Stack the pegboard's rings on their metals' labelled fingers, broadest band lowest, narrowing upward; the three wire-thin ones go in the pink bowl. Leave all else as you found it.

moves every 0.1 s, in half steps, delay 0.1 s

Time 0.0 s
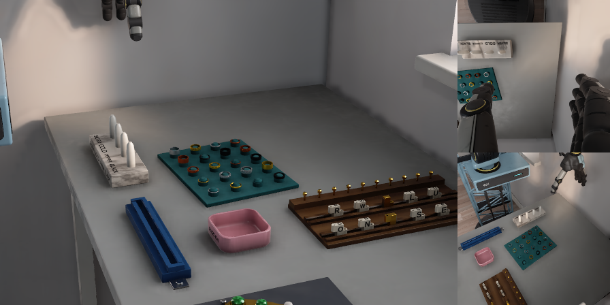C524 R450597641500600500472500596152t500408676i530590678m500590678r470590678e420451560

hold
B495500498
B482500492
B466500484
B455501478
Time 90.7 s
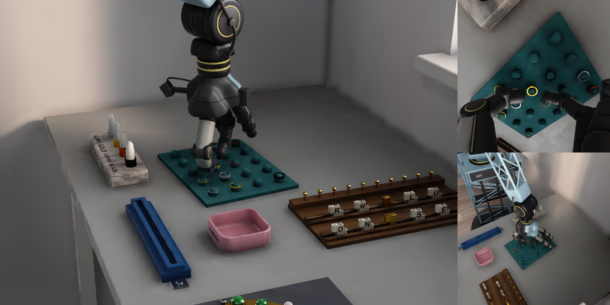C524 R496650576502600503534496594026t500475658i530624657m500524660r470625657e449481536

R500504500t500502500m500495500
Rt500503500m500495500
Rt500504499m500495500
Rt500504499m500495500
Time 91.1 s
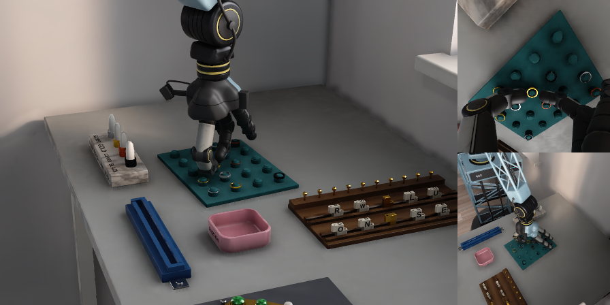C524 R496651576502600504534496594019t500477659i530624657m500519660r470625657e450481537

Rt500504499m500495500
Rt500499500m500495500
Rt500500499i500499501m500498499r500499501
R500500500i500497503r500497502
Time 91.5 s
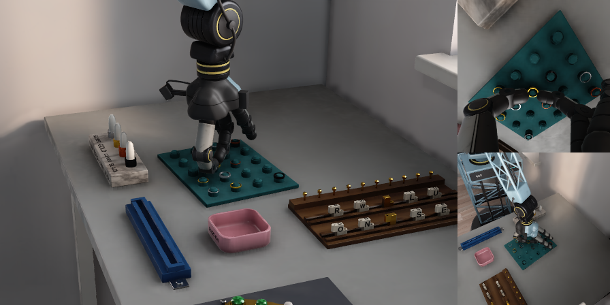C524 R496650576502600504534496594013t500479659i530624657m500515661r470625657e450481537

R500498500i500495504r500497503
R500496500m500500499r500497502
R498492500r500496503
R494478501t500502499i500499501m500498499r500498501
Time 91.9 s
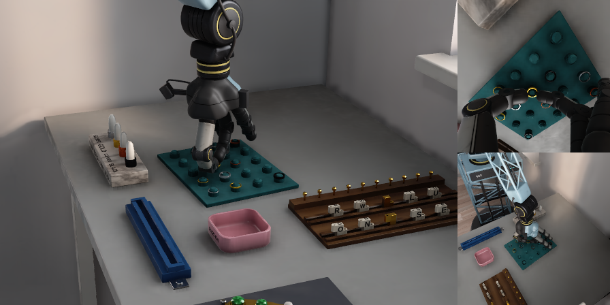C524 R496650576502600504534496594013t500478658i530620661m500515660r470623659e449481537

R489462504i500499501
R464460513500502500500t500502500
R436468525498506502500
R421472532498506500500
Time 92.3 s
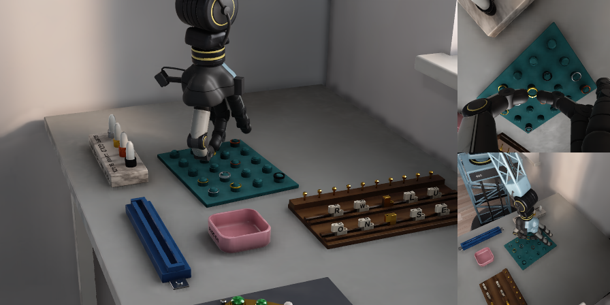C524 R493644578502600504534496594013t500479658i530619662m500515660r470615665e444476536

R415470535500506500500
R411470536500508500500
R411470534500510502500
R411472536500508502500
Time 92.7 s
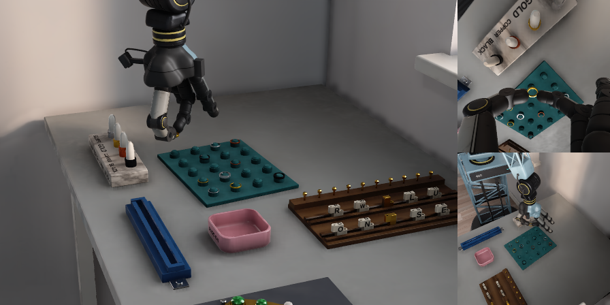C524 R474637585502600503539496592013t500479658i530618662m500515660r470615665e432467544

R413472534500506502500
R419476533500506502500
R430484528500506502500
R453504518
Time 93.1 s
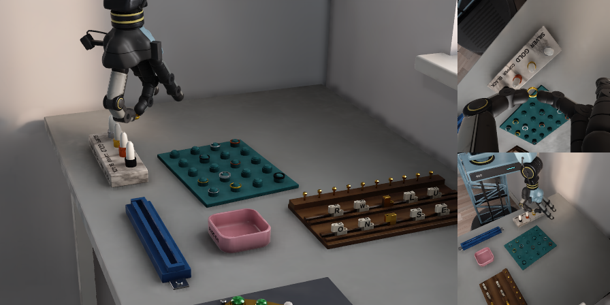C524 R456631593502600503544496589013t500479658i530618662m500515660r470615665e418460549

R478520511
R493520504
R498508500
hold
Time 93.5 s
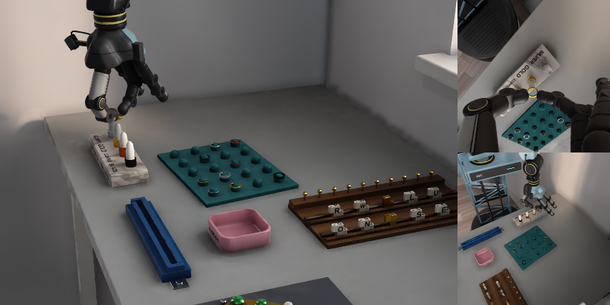C524 R449634596502600503546496589013t500479658i530618662m500515660r470615665e417460553

R500500500
hold
hold
hold
R502508500
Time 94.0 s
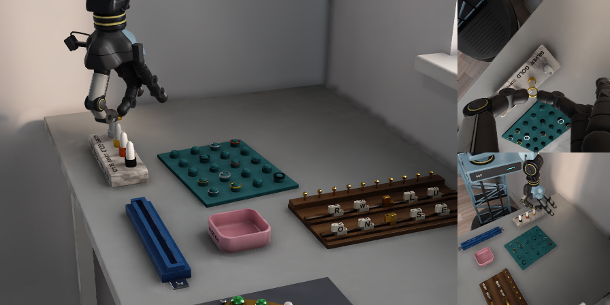C524 R449634596502600503546496589013t500479658i530618662m500515660r470615665e417460553

R502516500
R502526500
R500532500
R500538500
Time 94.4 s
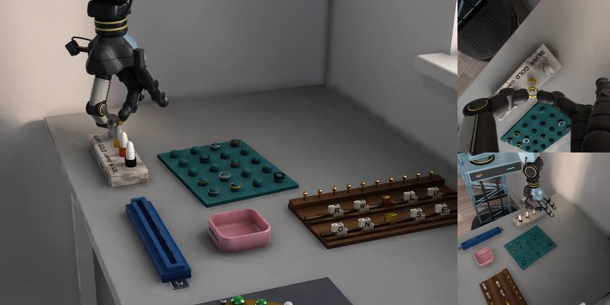C524 R449637596502600503546496589013t500479658i530618662m500515660r470615665e420462555

R500538500
R500524500
hold
hold
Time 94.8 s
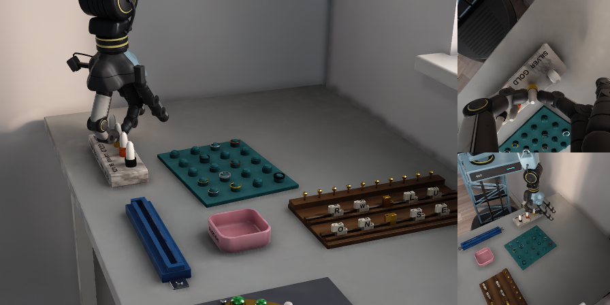C524 R449644595501600503546497589013t500479658i530618662m500515660r470615665e424466561

hold
Rt500501499m500499499r500505496
R500494500t500501500m500499500r500502499
R500474500t500499500m500501500r500500501
R502452500
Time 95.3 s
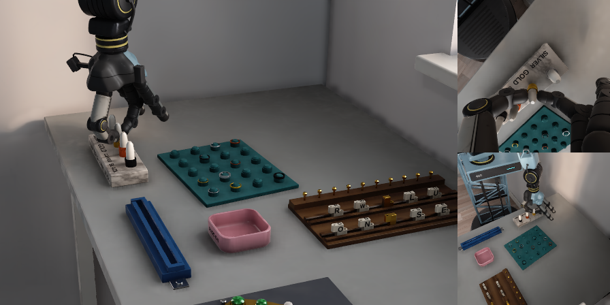C524 R449644595502600503546496589013t500479658i530618662m500515660r470616665e424466561

R514450491t500499500m500502500
R531464482t500497500i500502498m500505500r500503498
R555488469500498500500t500494500i500504497m500508500r500506495
R575506458500494500500t500491500i500505496m500510500
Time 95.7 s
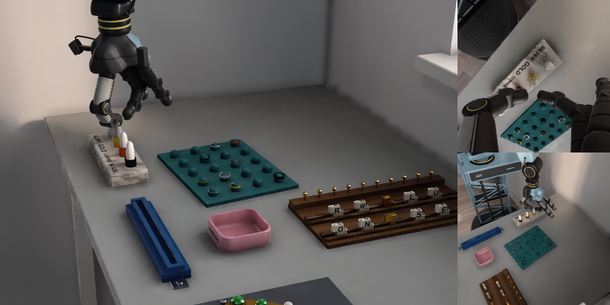C524 R452635594502600503546496589016t500478659i530618662m500517660r470615665e419461552

R584516452500494500500t500492500i500504497m500509500
R586518450500494500500t500496499i500502498r500505496
R584518450500492500500r500505496
R586518452500492500500r500505496e552532455
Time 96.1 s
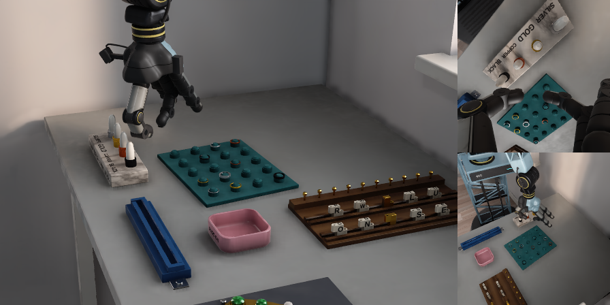C524 R470637584502600503542496591034t500470658i530624657m500527660r470619662e429465543

R586518452500494498500i500504497r500503497e550532455
R584518450500494498500
R580518453500494498500i500504496
R575516456500496498500i500501499r500501499
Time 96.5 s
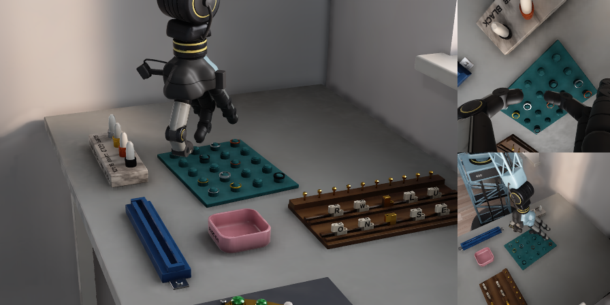C524 R488641573501600504536496593035t500469657i530624658m500528660r470624658e441473533

R555518469500498498500
R533518481
R515512493
R506504499
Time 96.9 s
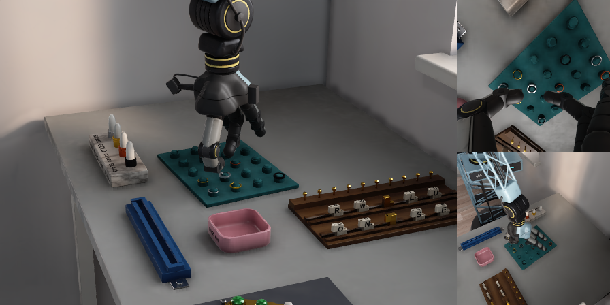C524 R501645566501600504534496594035t500469657i530625657m500528660r470624657e448479527

R500500500
hold
hold
hold
hold
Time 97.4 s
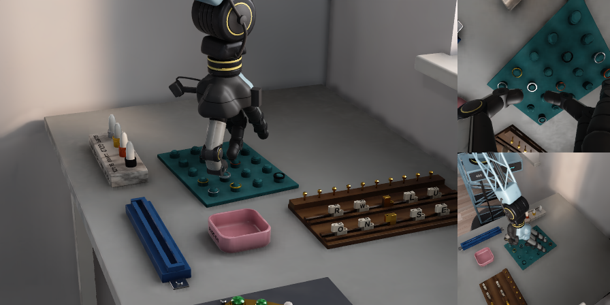C524 R501646566502600503534496594035t500469657i530625657m500528660r470624657e448479527

R498514500t500504501m500496500
R498526500t500505501m500495500
R498524500t500505500m500495500
R500516500500498500500t500504500m500495500
